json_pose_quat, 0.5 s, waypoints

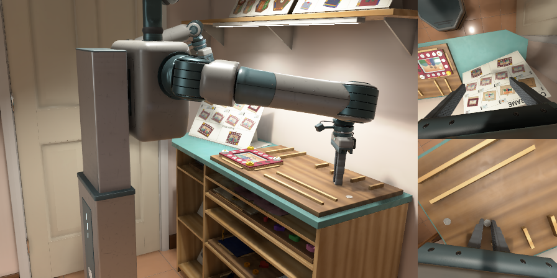R 644 -267 33, 0 0 -100, 57 82 0, 21. L 525 465 313, 30 0 -96, 1 100 0, 128. Base. Camera -429 -1198 524, 48 84 -25, 87 -50 2
{"right": {"position": [0.644, -0.267, 0.033], "rotation": [0.001, -0.301, -0.954, 0.001], "gripper": 0.021}, "left": {"position": [0.525, 0.465, 0.313], "rotation": [0.150, 0.003, 0.989, -0.002], "gripper": 0.128}, "base": [0.000, 0.000, 0.000]}

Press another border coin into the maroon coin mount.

{"right": {"position": [0.616, -0.183, 0.077], "rotation": [0.000, -0.301, -0.954, 0.000], "gripper": 0.019}, "left": {"position": [0.525, 0.465, 0.314]}}
